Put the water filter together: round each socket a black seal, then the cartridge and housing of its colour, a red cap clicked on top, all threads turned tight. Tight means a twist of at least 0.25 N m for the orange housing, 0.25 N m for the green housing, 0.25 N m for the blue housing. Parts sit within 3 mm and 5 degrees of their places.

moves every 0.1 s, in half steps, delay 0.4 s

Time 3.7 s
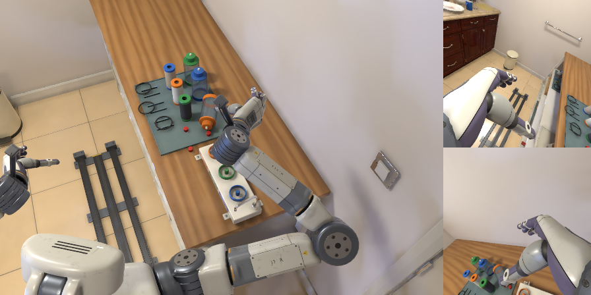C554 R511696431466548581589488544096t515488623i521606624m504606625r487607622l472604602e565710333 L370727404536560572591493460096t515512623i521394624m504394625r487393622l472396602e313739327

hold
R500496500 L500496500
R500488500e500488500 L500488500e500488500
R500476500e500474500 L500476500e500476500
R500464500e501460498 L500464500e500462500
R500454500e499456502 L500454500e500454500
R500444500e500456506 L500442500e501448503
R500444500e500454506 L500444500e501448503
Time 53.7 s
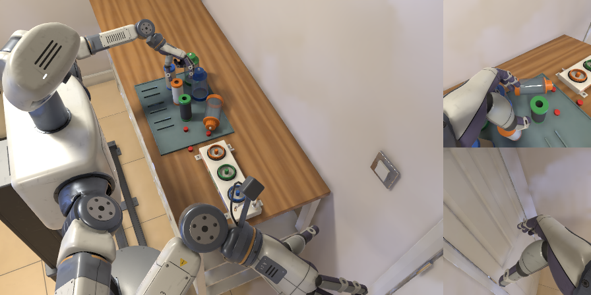C554 R545650300582548532542488410096t515488623i521606624m504606625r487607622l472604602e447663249 L458767534514588454403503477064t515492625i523413626m506414625r490460566l478461560e362721505

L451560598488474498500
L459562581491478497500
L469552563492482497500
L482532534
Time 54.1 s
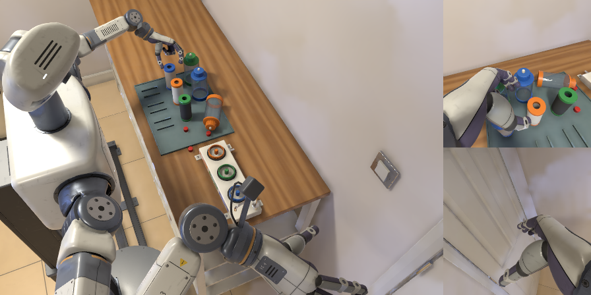C554 R545650300582548532542488410096t515488623i521606624m504606625r487607622l472604602e447663249 L448770556524583450409502459064t515492625i523413626m506414625r490460566l478461560e369723506

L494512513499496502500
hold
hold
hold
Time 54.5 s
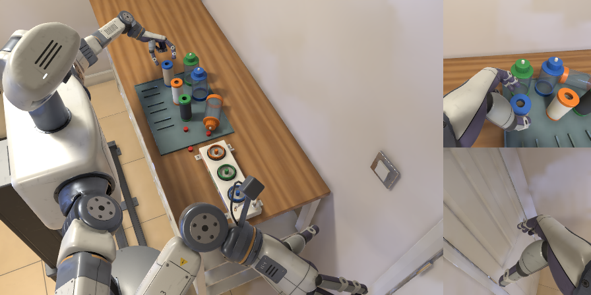C554 R545650300582548532542488410096t515488623i521606624m504606625r487607622l472604602e447663249 L440781571534578448416500446064t515492625i523413626m506414625r490460566l478461560e383723510

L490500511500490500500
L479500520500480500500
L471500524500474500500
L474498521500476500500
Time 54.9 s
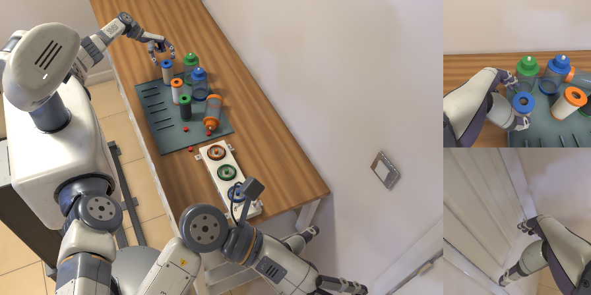C554 R545650300582548532542488410096t515488623i521606624m504606625r487607622l472604602e447663249 L440782571534579448416500445064t515492625i523413626m506414625r490460566l478461560e383723510

L483498513
L494500506502494501500
hold
hold
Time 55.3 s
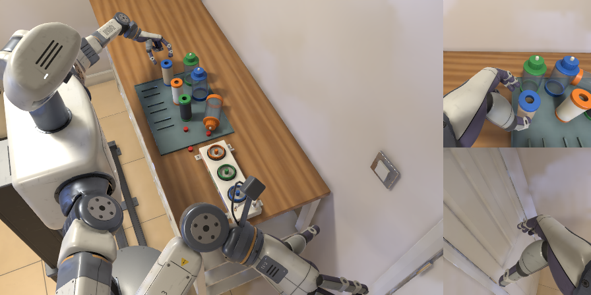C554 R545650300582548532542488410096t515488623i521606624m504606625r487607622l472604602e447663249 L436782575540579453424500435064t515492625i523413626m506414625r490460566l478461560e376724508

hold
L513520487
L523542474
L530554468498500499500
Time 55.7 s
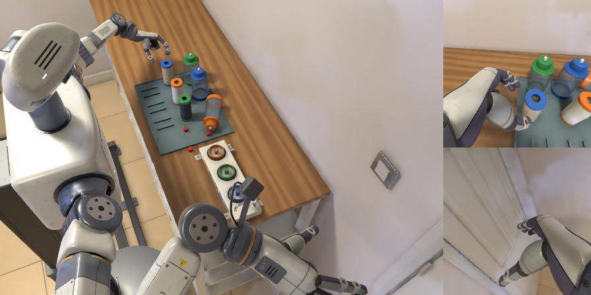C554 R545650300582548532542488410096t515488623i521606624m504606625r487607622l472604602e447663249 L435782576542579455427500432064t515492625i523413626m506414625r490460566l478461560e375724507

L526546473
L522538478e507516492
L516530482
L508520490
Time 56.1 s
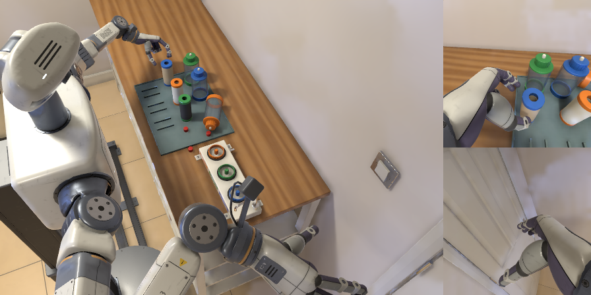C554 R545650300582548532542488410096t515488623i521606624m504606625r487607622l472604602e447663249 L438787573542579455427500432064t515492625i523413626m506414625r490460566l478461560e376728505

L504508495
hold
Lt500495500i500505500m500506500
Lt500489500i500511500m500512500
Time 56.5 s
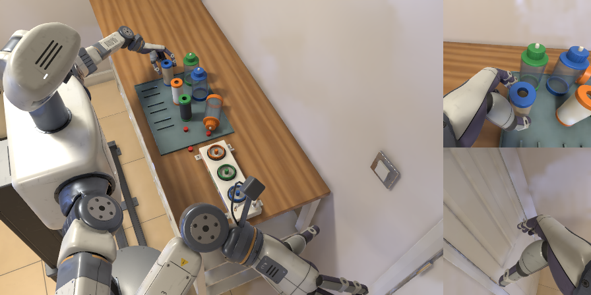C554 R545650300582548532542488410096t515488623i521606624m504606625r487607622l472604602e447663249 L442794569542579455427500432064t515492625i523413626m506414625r490460566l478461560e377731504

Lt500489500i500511500m500512500
Lt500490500i500510500m500505500
Lt500502500m500499500
Lt500496499i500502499m500503499r500500499l501500499
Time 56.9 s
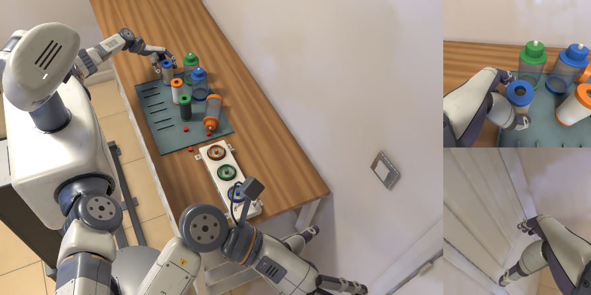C554 R545650300582548532542488410096t515488623i521606624m504606625r487607622l472604602e447663249 L442794569542579455427500432053t515488625i523419626m506420625r490460566l478461560e377731504

Lt501490498i500504499m500506498r500500497l501500497
Lt501484497i499505498m500508498
Li499506499r500500497l501500497
Lt501485498i499508499m500509499r500500497l501499497
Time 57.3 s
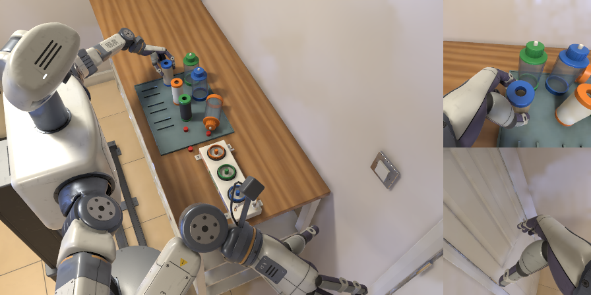C554 R545650300582548532542488410096t515488623i521606624m504606625r487607622l472604602e447663249 L442794569542579455427500432046t515486625i524426626m506423625r490460566l478461560e377731504

Lm500509498r500500497
Lr500500497l500500498
Lm500508498r500499497l500500498
hold
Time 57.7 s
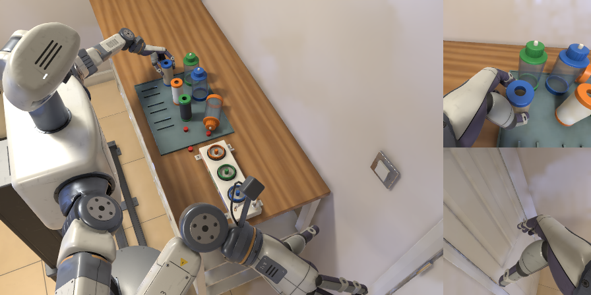C554 R545650300582548532542488410096t515488623i521606624m504606625r487607622l472604602e447663249 L442794569542579455427500432044t515484624i523426625m506424626r490460562l479460555e377731504

L500488500
L500466500r500499498l500499498
L503440492
L509420478
L516408463r500499499l500499499
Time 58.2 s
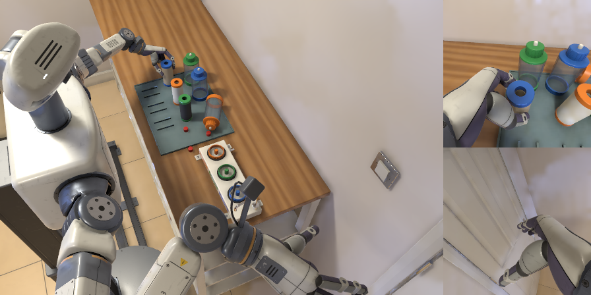C554 R545650300582548532542488410096t515488623i521606624m504606625r487607622l472604602e447663249 L442794569542579455427500432044t515484624i524426625m506425625r490459558l479460553e377731504

L522398452
L525396449e432444501
L526394447
L528394448
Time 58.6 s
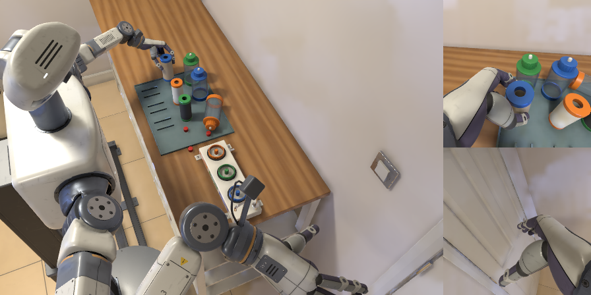C554 R545650300582548532542488410096t515488623i521606624m504606625r487607622l472604602e447663249 L444780565542579455427500432044t515484624i524426625m506425625r490458557l478459551e365726503

L525394449
L526396447500500500500
L528400442
L536420430
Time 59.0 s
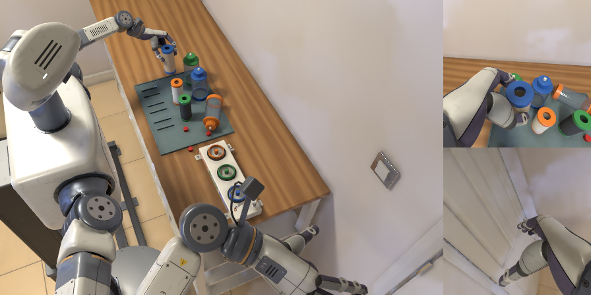C554 R545650300582548532542488410096t515488623i521606624m504606625r487607622l472604602e447663249 L449760555542579455427500432044t515484624i524426625m506425625r490458556l478458551e353715503

L543448413500502500500e487482500
L550476401e491484501
L551492395e497486503
L551500395e504484508
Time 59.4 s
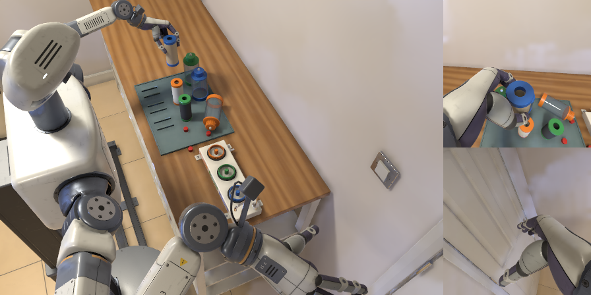C554 R545650300582548532542488410096t515488623i521606624m504606625r487607622l472604602e447663249 L454741544542579456427500431044t515484624i524426625m506425625r490458556l478458551e348710503

L551506395500500500500e512480515
L551516397e520474521
L551526397
L546532406
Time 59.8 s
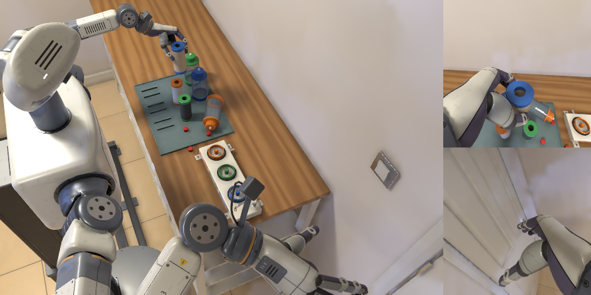C554 R545650300582548532542488410096t515488623i521606624m504606625r487607622l472604602e447663249 L465738521541580456427500432044t515484624i524426625m506425625r490458556l478458551e347706503

L541528421
L535526432e553442538
L526524446500498500500e545462530
L519520454e528532505
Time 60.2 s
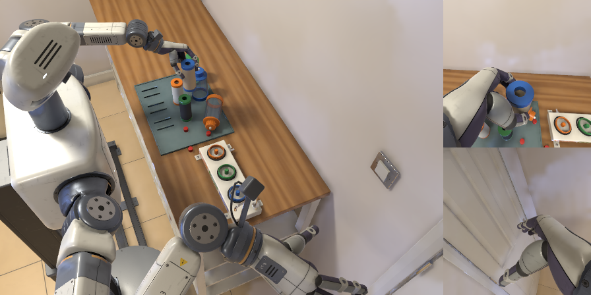C554 R545650300582548532542488410096t515488623i521606624m504606625r487607622l472604602e447663249 L474743504541580456426500432044t515484624i524426625m506425625r490458556l478458551e353701508

L519514460e513588485
L519514460e516590482
L518514464e520570483
L519514462
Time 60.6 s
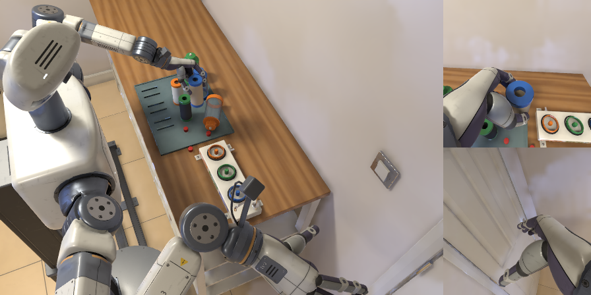C554 R545650300582548532542488410096t515488623i521606624m504606625r487607622l472604602e447664249 L480748492541580456427500432044t515484624i524426625m506425625r490458556l478458551e361697513

L527522444
L538532422
L546538404
L550538401
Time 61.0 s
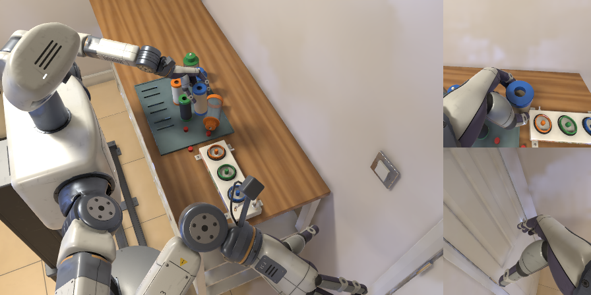C554 R545650300582548532542488410096t515488623i521606624m504606625r487607622l472604602e447663249 L483751485541580456427500432044t515484624i524426625m506425625r490458556l478458551e365713510

L550540399
L550540401
L550540401e572574429
L548540400502502501500
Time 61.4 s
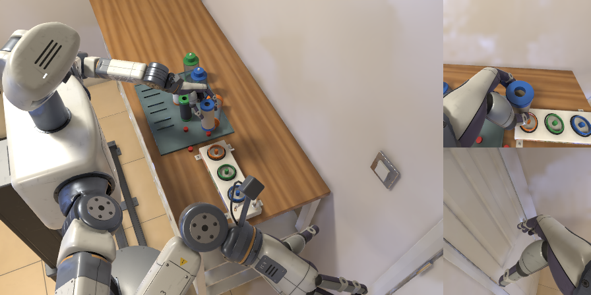C554 R545650300582548532542488410096t515488623i521606624m504606625r487607622l472604602e447663249 L492758468541580456427500432044t515484624i524426625m506425625r490458556l478458551e376735500

L547540402
L548540400
L550540401
L547540402e556532419
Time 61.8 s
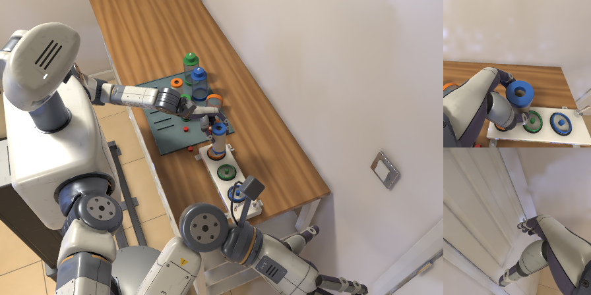C554 R545650300582548532542488410096t515488623i521606624m504606625r487607622l472604602e447664249 L502766448541580456427500432044t515484624i524426625m506425625r490458556l478458551e390751486

L542536411e548524430
L535528427e540516442
L521518454e523510461
Le509502484
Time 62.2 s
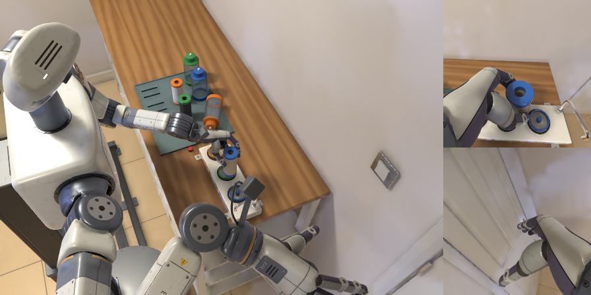C554 R545650300582548532542488410096t515488623i521606624m504606625r487607622l472604602e447664249 L512775426540580456426500432044t515484624i524426625m506425625r490458556l478458551e402759469

hold
hold
hold
hold
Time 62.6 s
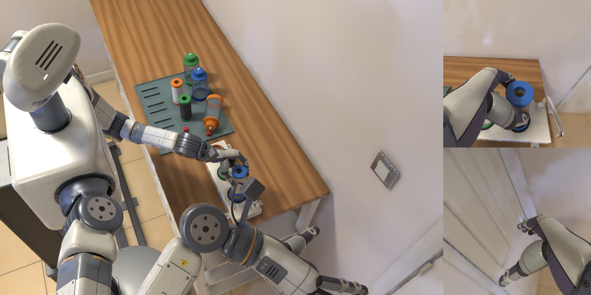C554 R545650300582548532542489410096t515488623i521606624m504606625r487607622l472604602e447664249 L516778418540580456426500432044t515484624i524426625m506425625r490458556l478458551e407762461

L500514500
L500526500
L500532500
L500528500
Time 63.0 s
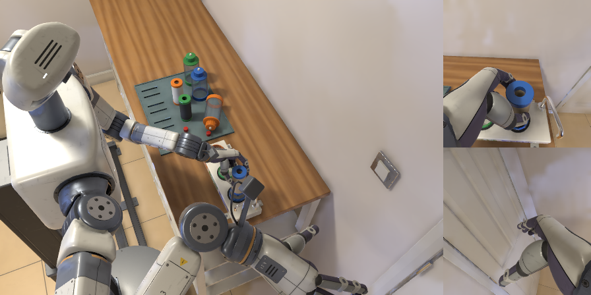C554 R545650300582548532542488410096t515488623i521606624m504606625r487607622l472604602e447663249 L516778419541580456426500432044t515484624i524426625m506425625r490458556l478458551e407762461

L500526500
L500524500
L500514500
hold
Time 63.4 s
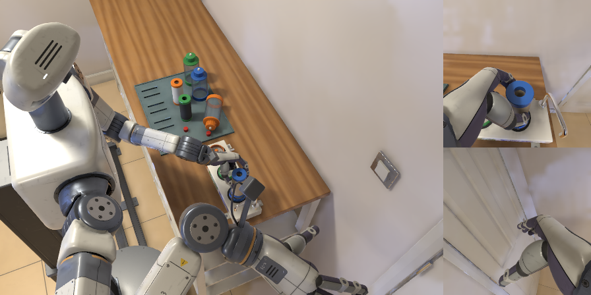C554 R545650300582548532542488410096t515488623i521606624m504606625r487607622l472604602e447663249 L516784419541580456426500432044t515484624i524426625m506425625r490458556l478458551e405762460

hold
hold
L498500499t501492499i500503499m500504499
Lt500501500i500501500m500501500
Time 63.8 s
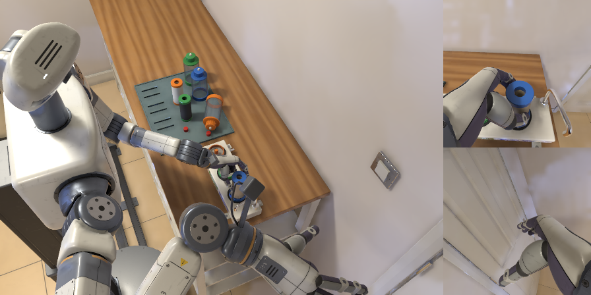C554 R545650300582548532542488410096t515488623i521606624m504606625r487607622l472604602e447663249 L516787419541580456426500432044t515484624i524426625m506425625r490458556l478458551e405762460

L500500500499500502500t500502500i500498500m500498500
Lt500504500i500496500m500496500
Lt500507500i500489500m500491500r500501502l500501501
Li500491500r500503503l501502505
Lt500502500i500495500m500496500r500501506l500501504
Lr500501504l501502504
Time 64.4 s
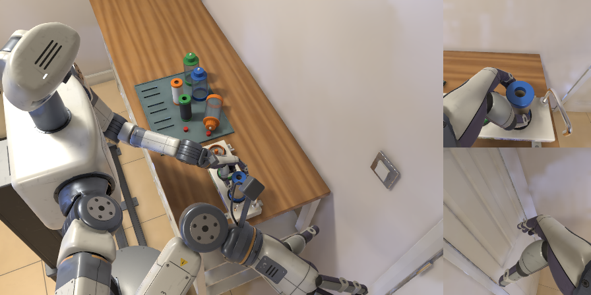C554 R545650300582548532542488410096t515488623i521606624m504606625r487607622l472604602e447663249 L516787419540580456426500432049t515487624i524424625m506423625r490458556l478458551e405762460

Lr500500503l500501504
Lt500499500r500500502l501500504
Lr500500502
Lr500500502
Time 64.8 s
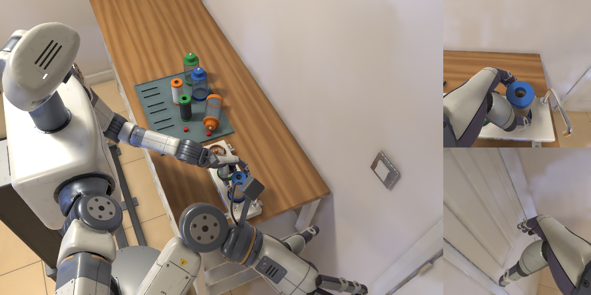C554 R545650300582548532542488410096t515488623i521606624m504606625r487607622l472604602e447663249 L516787419540580456426499432061t515492624i524416625m506416626r490460562l478460555e405762460

Lr500500502l500500501
L497498501
L491482510
L480464521t500502500i500498500m500498500e489494526
L475452530500498500500e485492533
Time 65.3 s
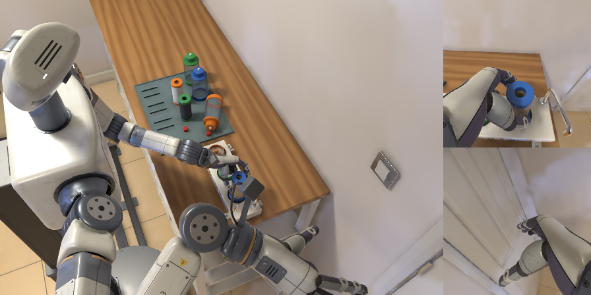C554 R545650300582548532542488410096t515488623i521606624m504606625r487607622l472604602e447663249 L516787419540580456426499432061t515491624i524416625m506416626r491460565l479461559e405762460

L471452537501496498500e479490533
L460458552497490497500e460492533
L447468571495482496500e438490534
L437480589496476494500e419488534
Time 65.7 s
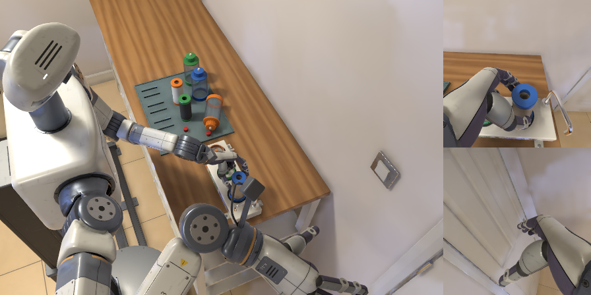C554 R545650300582548532542488410096t515488623i521606624m504606625r487607622l472604602e447664249 L513781422540580456427500432063t515492624i524414626m506414626r490460565l479461560e403761464

L432492598496472492500e407482533
L429500601496472492500e401476531
L429502601496472494500e403470527
L429500601496470494500e404466523
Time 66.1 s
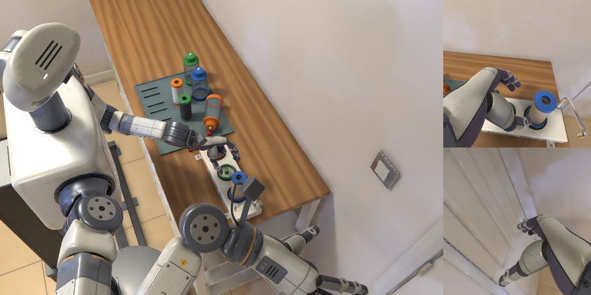C554 R545650300582548532542489410096t515488623i521606624m504606625r487607622l472604602e447663249 L504774435547578459434500424064t515493624i524414625m506414626r490460565l479461560e392759470

L431502600496470492500e408462518
L432502598498472493500
L431502600498472493500
L430500599498470493500e419456503
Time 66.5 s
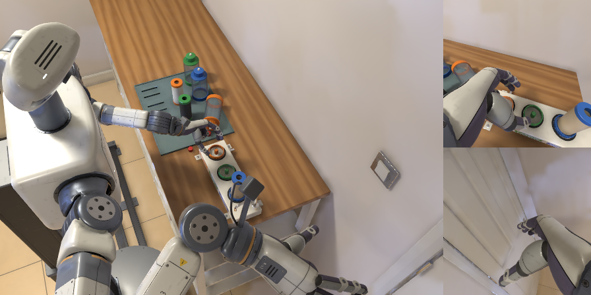C554 R545650300582548532542488410096t515488623i521606624m504606625r487607622l472604602e447664249 L490774455557575467450500413064t515493624i524414625m506414626r490460565l479461560e373754476

L430502599498470493500e425456498
L431502600498472493500e429458491
L431502600499472491500e436462483
L432502598501470492500e442468477
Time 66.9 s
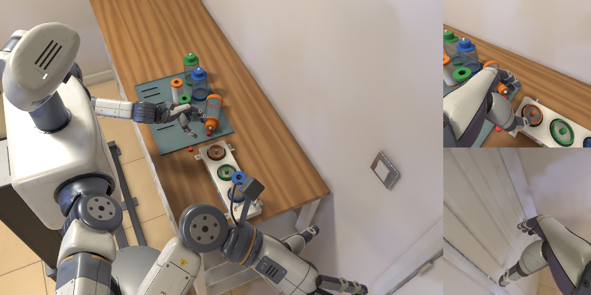C554 R545650300582548532542488410096t515488623i521606624m504606625r487607622l472604602e447663249 L477774475567571478468500405064t515493624i524414625m506414626r490460565l479461560e355745478

L432504598501470492500e451474471
L433512596499468491500e460488462
L436524591499468491500
L456544563500470494500
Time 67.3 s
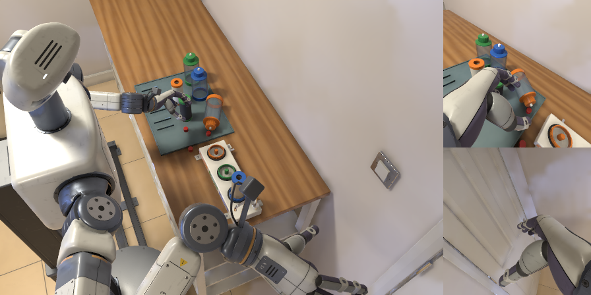C554 R545650300582548532542488410096t515488623i521606624m504606625r487607622l472604602e447664249 L462774497574567492489500401064t515493624i524414625m506414626r490460565l479461560e342737476

L476558534502476494500
L492546510501484496500
hold
L503502499
